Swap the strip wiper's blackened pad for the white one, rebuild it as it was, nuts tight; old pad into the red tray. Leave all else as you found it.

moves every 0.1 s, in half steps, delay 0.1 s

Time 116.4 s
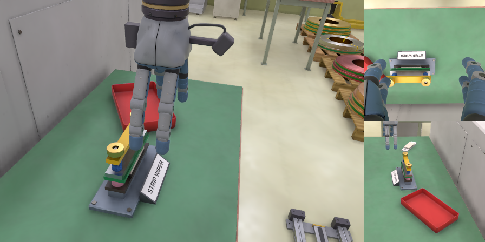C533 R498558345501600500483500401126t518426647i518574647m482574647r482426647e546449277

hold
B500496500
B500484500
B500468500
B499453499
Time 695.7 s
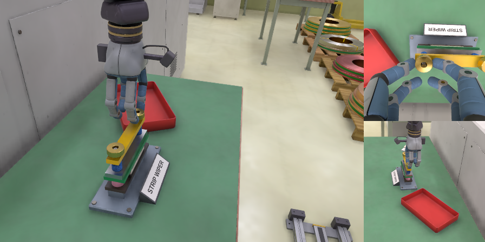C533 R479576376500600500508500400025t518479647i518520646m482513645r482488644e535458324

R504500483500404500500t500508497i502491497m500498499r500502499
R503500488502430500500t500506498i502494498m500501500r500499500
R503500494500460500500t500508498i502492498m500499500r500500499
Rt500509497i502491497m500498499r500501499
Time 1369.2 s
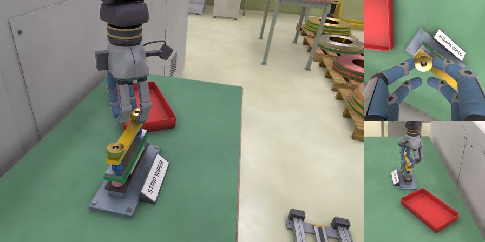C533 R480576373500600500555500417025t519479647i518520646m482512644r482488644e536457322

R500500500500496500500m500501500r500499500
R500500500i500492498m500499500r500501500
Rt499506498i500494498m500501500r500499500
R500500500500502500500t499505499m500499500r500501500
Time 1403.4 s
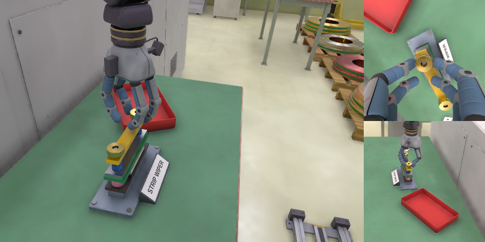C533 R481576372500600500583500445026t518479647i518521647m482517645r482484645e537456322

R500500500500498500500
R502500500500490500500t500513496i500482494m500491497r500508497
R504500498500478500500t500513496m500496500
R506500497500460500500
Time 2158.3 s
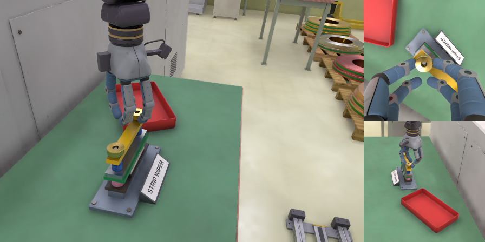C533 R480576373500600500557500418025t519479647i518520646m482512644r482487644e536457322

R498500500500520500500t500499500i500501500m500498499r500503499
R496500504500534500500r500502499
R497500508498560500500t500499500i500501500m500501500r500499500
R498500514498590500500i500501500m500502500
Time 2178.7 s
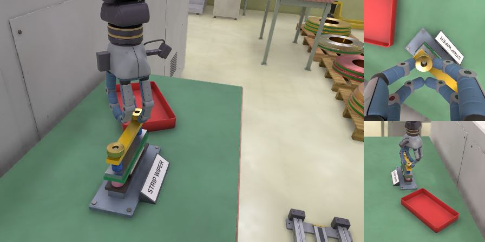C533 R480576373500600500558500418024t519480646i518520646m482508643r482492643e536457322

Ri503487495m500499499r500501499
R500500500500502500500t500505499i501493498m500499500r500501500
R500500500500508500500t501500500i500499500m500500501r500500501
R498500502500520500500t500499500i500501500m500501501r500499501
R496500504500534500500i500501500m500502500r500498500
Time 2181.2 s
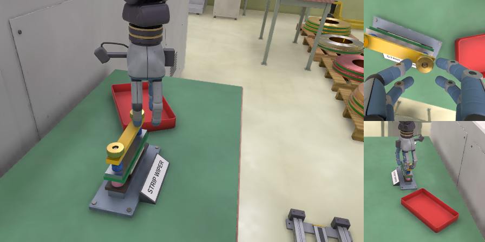C533 R488576376500600500502500600040t518472647i518528647m482528647r482472647e540455322

R494500483498616498500
R490500485500616500500
R486500487500616500500
R485500490500616500500
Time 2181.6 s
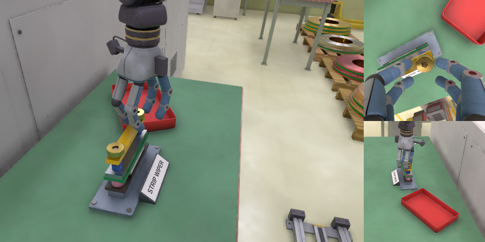C533 R486576372500600500574500568040t518472647i518528647m482528647r482472647e540455321

R483500494498616500500
R484500498498616500500
R482500502498616500500
R482500504500616500500
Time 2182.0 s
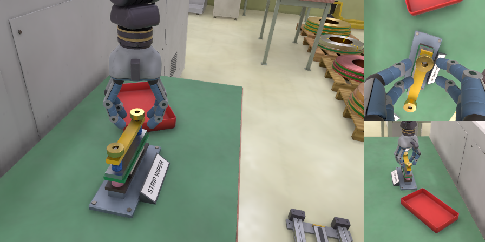C533 R483576371500600500600500503040t518472647i518528647m482528647r482472647e538455321

R486500504500590500500
R494500503500548500500
hold
hold
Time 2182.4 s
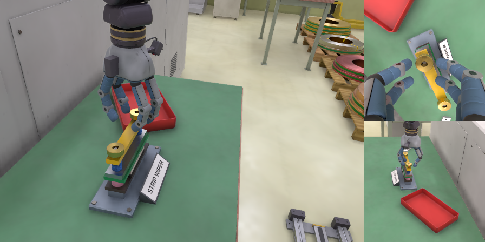C533 R481576372500600500584501445040t518472647i518528647m482528647r482472647e537456321

hold
Rt500504500i500496500m500497500r500504500
Rt500505500i500495500m500493500r500505500
Rt500505500i500495500m500495500r500505500
Rt500505500i500495500m500495500r500505500
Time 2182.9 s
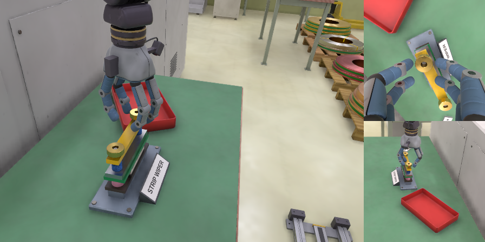C533 R481576372500600500583501445033t518476647i518525647m482524647r482475647e537456321

Rt500505500i500495500m500495500r500505500
Rt500502499i500496499m500497499r500504499
Rt500506498i500491497m500492497r500508497
Rt500510496i500485494m500487495r500513495
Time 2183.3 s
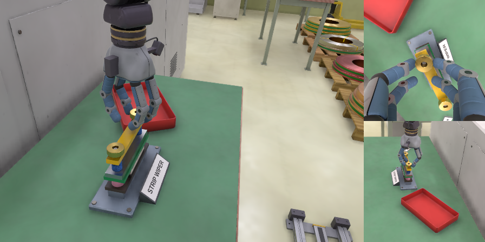C533 R481576372500600500583501445027t518479647i518521647m482519646r482480646e537456321

R500500498500496500500t500512496i500484494m500486495r500514495
R502500498500486500500t500513496i500483494m500489497r500511496
R504500498500468500500r500506498
R508500497500450500500
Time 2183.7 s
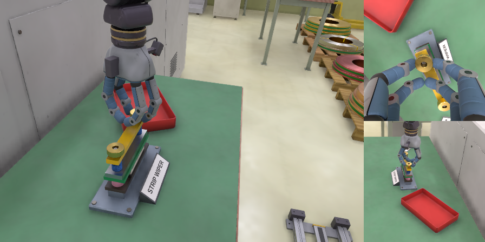C533 R481576372500600500587501450024t518480646i518520646m482507642r482493642e537456321

R512500497500426500500m500498499
R516500498500402500500t500511496i500485495m500499500r500501500
R516500500502388500500t499510496i500486495m500501500r500500501
R516500502502382500500t499509497i500487496m500501501r500499501
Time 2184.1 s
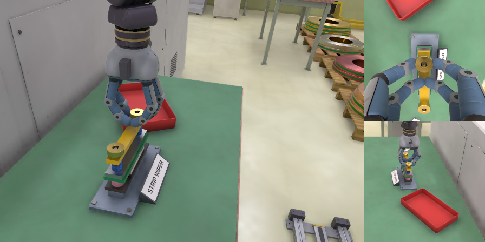C533 R484576372500600500600500504024t519480647i518520646m482507642r482493642e539455321

R517498506502382500500i500488496m500502500
R514498513500380500500r500499500
R512500515500380500500t500508497m500501500
R508500515500382500500t500507498i501488497m500501501
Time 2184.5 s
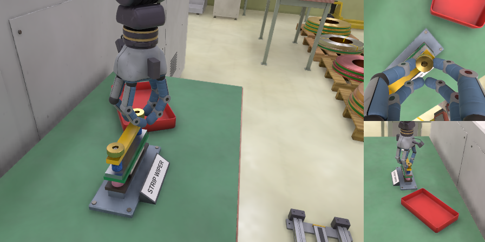C533 R487576373500600500565500576025t519480646i518521646m482508642r482492643e540455322

R508500515502382500500t499509497i501487496m500500501
R502500518502380502500t499509497i501485495m500498499r500502499
R500500516500380500500i501485495m500498499r500501499
R498500516500382500500t499508497i501487496m500500499
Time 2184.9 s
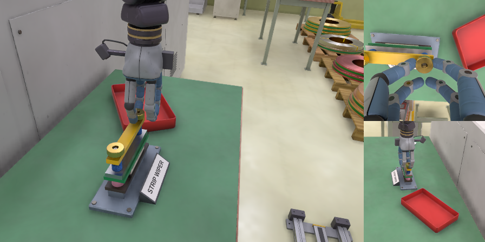C533 R488576376500600500488500599024t519480646i518521646m482508643r482492643e540455323

R492500515502382500500i501488497m500501501r500499501
R490500515502380500500i501488496m500502501r500498501
R485500512500380500500t500507498i501489496m500502501r500497501
R483500508500380500500i501488496m500501500r500499500
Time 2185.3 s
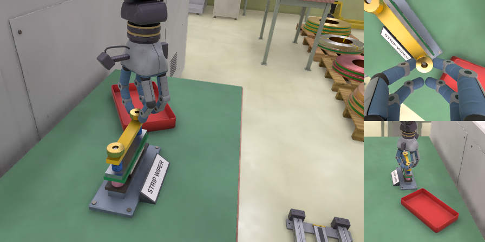C533 R486576379500600500419500558024t519480646i518521647m482509643r482491643e538457325

R483498506502380502500t499508498i501488496m500499500
R482500500502382500500t499509497i501487496m500498499r500502499
R482500500502382500500t499510497i501487496
R482500498502382500500t499509497i502488497r500501500
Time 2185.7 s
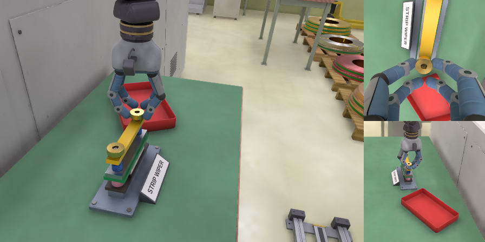C533 R482576380500600500402500480024t519480647i518520646m482509643r482491643e536458326

R485500492500380502500t499508497i502490497m500502501r500499501
R484498488500380502500i502490497m500502501
R490500483500380500500i502490497r500498501
R492500483502382502500i502490497m500502501
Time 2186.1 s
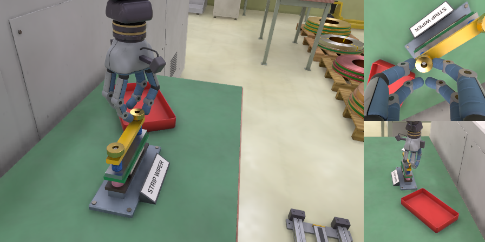C533 R480576378500600500440500420025t519479647i518520647m482509643r482491643e535458325

R496500482502382500500t499509497i502490497m500501500r500499500
R500498482502382500500t499510497i502489496m500499499r500502499
R500500484500392500500i502488496m500497499
R505500487500414500500t500511497i502487496m500497499r500503499
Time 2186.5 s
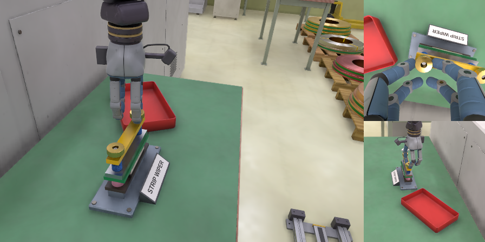C533 R479576375500600500528500404025t519479647i518520647m482510643r482490643e536457323

R503500492500444500500i502486495
Rt500510497i502487496
Rt499509497i502489497m500502501r500499501
Rt499507497i502491497m500504501r500496501
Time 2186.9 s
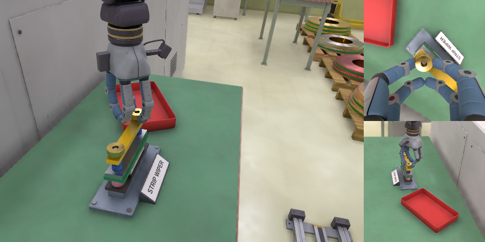C533 R480576373500600500558500418024t519480647i518520647m482508643r482492643e536457322

Rt499506498i503493498m500505502r500495502
R500500500500502500500t500503499i501496499m500501501r500498501
R500500500500508500500t501500500i500499500m500497499r500503499
R498500502500520500500i500501500m500497499r500503499
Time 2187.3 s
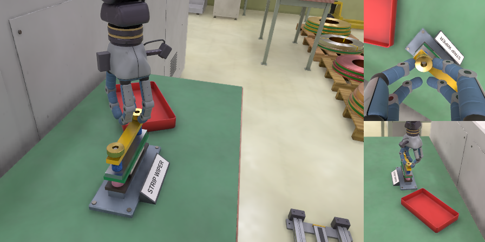C533 R480576373500600500556500417026t519478647i518520647m482511644r482489644e536457322

R496500504500534500500t500499500m500499499r500502499
R497500508500558500500i500501500r500499500
R497500512498588500500t500499500i500501500m500502500r500498500
R498500516498608500500t500496499i500505499m500506500r500494500
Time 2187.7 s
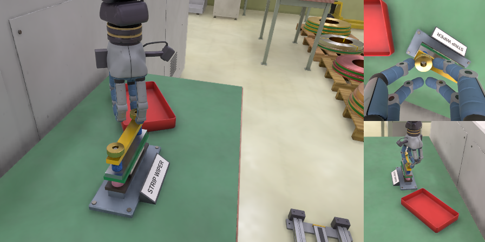C533 R479576374500600500528500404029t519477647i518522647m482509643r482491643e536457323

R500502518500616500500t500492499i500508500m500514502r500486502
R504500518500616500500t499494500i500506500m500515503r500485503
R508500515500616500500t499498500i500503500m500513503r500487503
R512500513498616500500
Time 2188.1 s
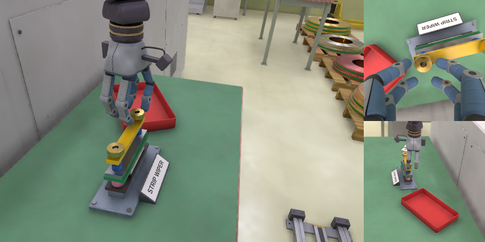C533 R480576378500600500442500418042t518470647i518528647m482524646r482476646e535458325

R514502513498616500500m500504501r500496501
R517500510498618500500t500501500
R517500504500618498500
R518500500500616498500
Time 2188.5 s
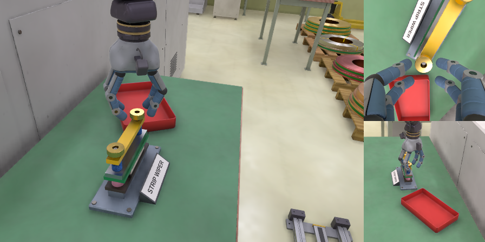C533 R483576380500600500401500487040t518472647i518528647m482527647r482473647e537458326

R518502498498616500500
R518500496498616500500
R515500492500616500500
R513500488500616500500
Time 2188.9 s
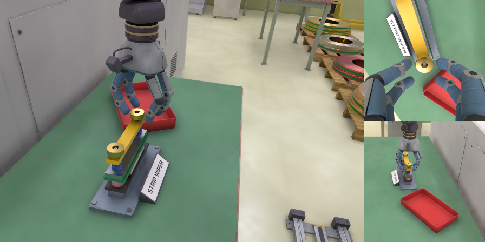C533 R486576379500600500422500563040t518472647i518528647m482527647r482473647e539457325

R508498485500616500500
R507500487498592500500
R503500494500550500500
hold
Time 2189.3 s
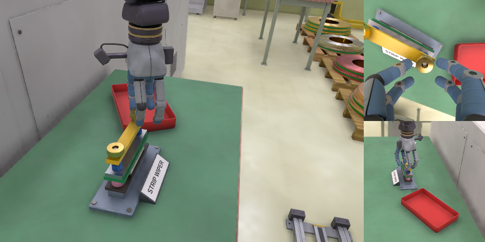C533 R488576377500600500473500596040t518472647i518528647m482527647r482473647e540455323

hold
hold
Rt500503500i500497500m500497500r500504500
Rt500507500i500493500m500495500r500505500
Rt500505500i500495500r500505500
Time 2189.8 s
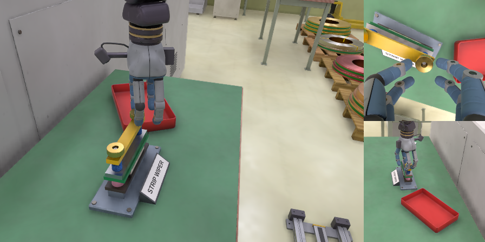C533 R488576377500600501474499597035t518475647i518526647m482525647r482475647e540455323

Rt500505500i500495500m500495500r500505500
Rt500505500i500495500m500495500r500505500
Rt500501500i500499500m500499500r500501500
Rt500504498i500493498m500494498r500506498
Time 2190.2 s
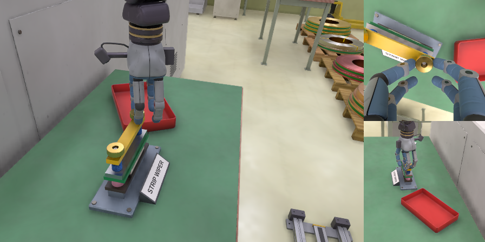C533 R488576377500600501474499597027t518479647i518522647m482520647r482480647e540455323

Rt500509496i500487495m500489495r500512495
Rt500512496i500483494m500485495r500515494
Rt500511496m500489496
R500500500500494500500t500512496i500483494m500493498r500507498
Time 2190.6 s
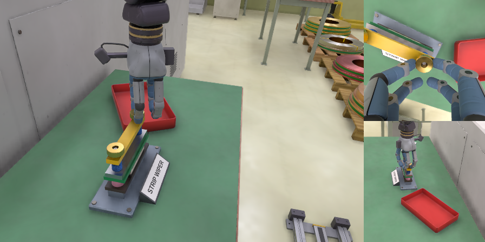C533 R488576377500600501474499597024t518480646i518521646m482508642r482493641e540455323

R498500502500486500500
R498500504500468500500
R497498506500450500500
R495498509500428500500
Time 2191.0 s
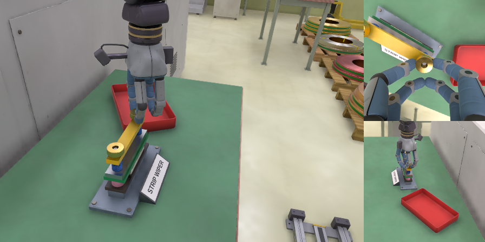C533 R487576378500600500455500589024t519480646i518521646m482507642r482494642e540456324

R491500511500410500500
R489500511500398500500
R487500508502394500500
R485500508502394500500
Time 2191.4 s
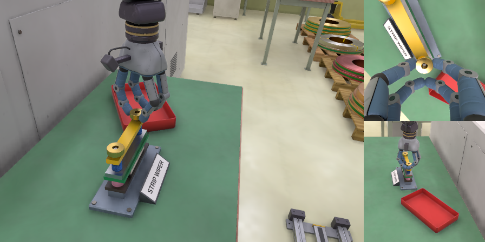C533 R485576379500600500409500542024t519481646i518520646m482507642r482494642e538457325

R485500506502394500500
R484500502500394500500
R484498500500394502500t499511496i501485495m500498499r500501499
R484500498500394502500
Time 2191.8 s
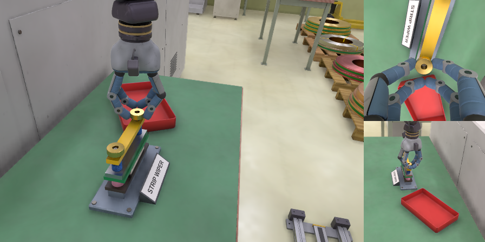C533 R482576380500600500404500470024t519480646i518520646m482507642r482494642e536458326

R485500494502394502500
R485500494502394502500t499510497i501486496m500499500r500501500
R486498487502392500500t499511496i501486495
R492500485502392500500i501485495m500498500r500502500
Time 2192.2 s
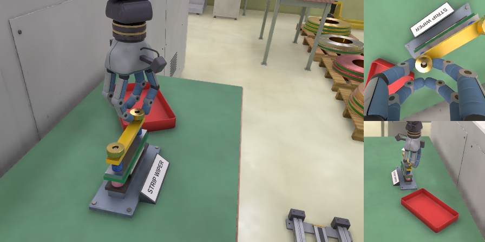C533 R480576378500600500449500414024t519480646i518520646m482508642r482493642e535458325

R492500485502394502500t499511496i501486495m500499499
R498500484500394500500i501487496m500499500r500501500
R500500484500394500500t499510497i502487496r500499500
R500500484500404500500i502487496m500500501
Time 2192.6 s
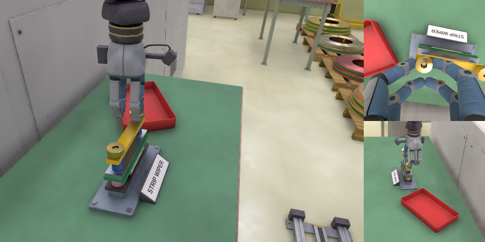C533 R479576375500600500521500402024t519480646i518520646m482508643r482493642e535458323

R505500487500420500500t499509497i502488496
R503500492500446500500i502488496m500501500
R502500496500474500500t499509497i502489496r500499501
Ri502490497m500502500
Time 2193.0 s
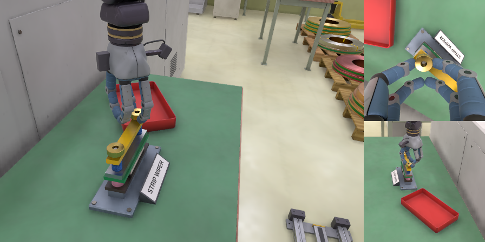C533 R480576373500600500557500418024t519479647i518520646m482508643r482492642e536457322

Ri502490496
Ri502489496m500501500
R500500500500502500500t500505499i501495499
R500500500500508500500t501500500i500500501m500499500
R498500502500520500500t500499500i500501500m500499500
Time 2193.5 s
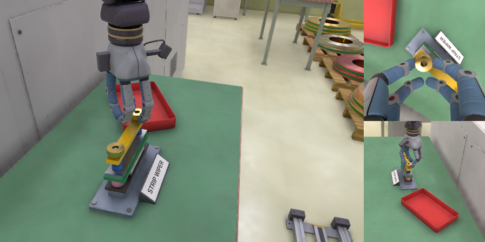C533 R480576373500600500557500418025t519479647i518520646m482510643r482491643e536457322

R496500504500534500500m500501500r500499500
R497500508500558500500t499499500i500501500r500498500
R497500512500588500500i500501500m500502500
R500500516500608500500t500495500i500505500m500506501r500494501
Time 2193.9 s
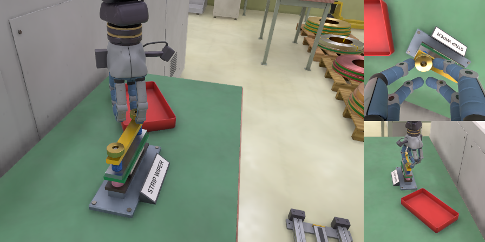C533 R479576375500600500519500402029t518477647i518522647m482510643r482490643e535457323

R500500518498614500500t500492499i500507500m500514502r500486502
R504500518498616500500i500505500m500515503r500485503
R508502515498616500500t500498500i500503500m500512502r500487502
R512500513500616500500t500502500
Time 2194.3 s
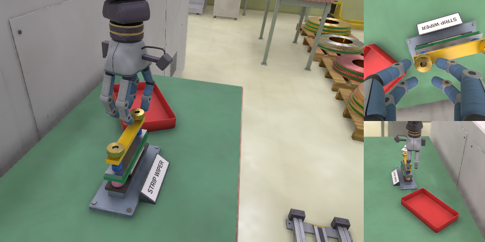C533 R480576378500600500442500418042t518470646i518528647m482524646r482476646e535458325

R514500513500616500500m500504501
R515500508500616500500
R517500506498616500500r500499500
R518500502498616500500
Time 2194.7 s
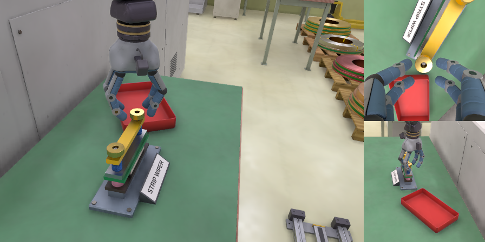C533 R483576380500600500401500486040t518472646i518528647m482528647r482473646e537458326

R518500498498616498500
R515500494498616498500
R515500492500616500500
R513500488500616500500
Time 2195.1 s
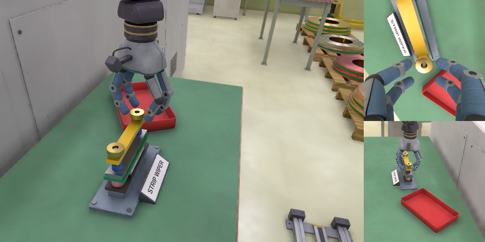C533 R486576379500600500416500554040t518472646i518528647m482528647r482472646e538457325

R510500485500616500500
R506502483498616500500
R504500483498616500500
R500500484498616500500
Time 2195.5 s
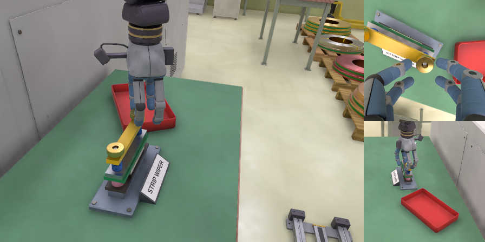C533 R488576376500600500491500600040t518472646i518528647m482528647r482472646e540455323

R498500482500616500500
R494500483500616500500
R490500485498616500500
R486500487498616500500
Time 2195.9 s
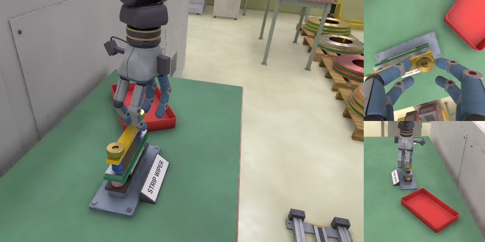C533 R487576373500600501558500581040t518472646i518528647m482528647r482472646e540455321

R485502492498616498500
R483500494498616498500
R484500498500616500500
R484500500500616500500
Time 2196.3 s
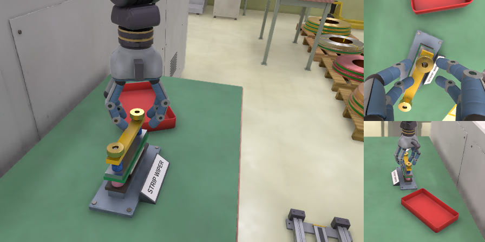C533 R483576371500600500600500503040t518472646i518528647m482528647r482472646e538455321

R482500502500616500500
R486500504498592500500
R492500503500548500500
R500502502500514500500
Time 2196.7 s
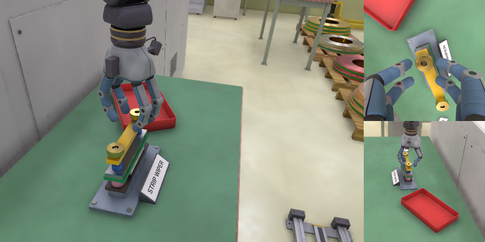C533 R481576372500600500584500445040t518472646i518528647m482528647r482472646e537456322

R500500500
hold
Rt500503500i500496500m500496500r500503500
Rt500506500i500495500m500495500r500506500
Rt500506500i500495500m500495500r500509500
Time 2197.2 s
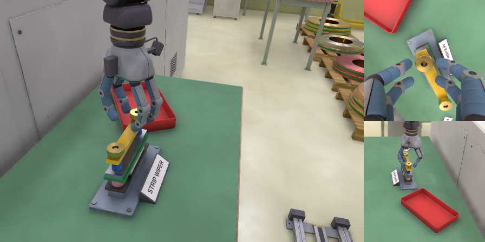C533 R481576372500600500583500445037t518473646i518527647m482526647r482474646e537456321

Ri500495500m500495500r500504500
Rt500504500i500495500m500495500r500504500
Rt500501500i500498500m500499500r500501500
Rt500505498i500492497m500493497r500507498
